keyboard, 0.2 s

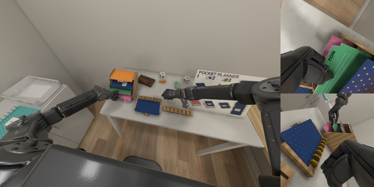R 184 567 408, -8 93 35, -97 -16 21, 0, tips 18 36 68, 15 37 103, 5 36 63, -8 34 55, -19 32 50. L -178 575 474, 51 27 82, 12 -96 24, 0, tips 13 -34 104, 19 -45 106, 5 -45 105, -9 -34 52, -17 -33 47. Base. Camera 1466, 0 78 63, 100 0 0

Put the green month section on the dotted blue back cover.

L> a9 r8 s42 i4 l4 ring 0 0 -1 little -1 0 -2
